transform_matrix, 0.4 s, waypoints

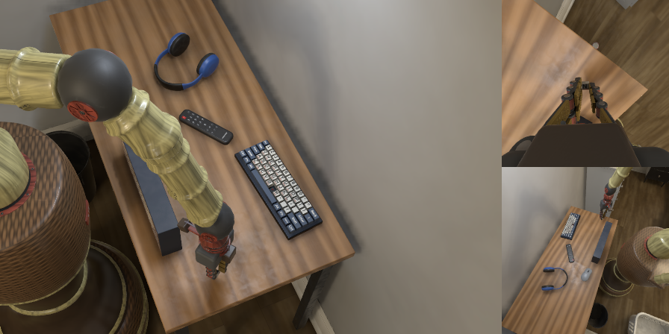R 506 -176 61, 1 1 -100, -59 -81 -1, 15. Base. Camera 456 -691 1401, 11 51 -85, 99 -13 5
matrix: 0.809 -0.587 0.005 0.506 -0.587 -0.809 0.006 -0.176 0.001 -0.008 -1.000 0.061; gripper: 0.015
base: 0.000 0.000 0.000

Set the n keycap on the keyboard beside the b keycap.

matrix: 0.992 -0.125 -0.003 0.597 -0.125 -0.992 0.007 -0.062 -0.003 -0.006 -1.000 0.070; gripper: 0.014
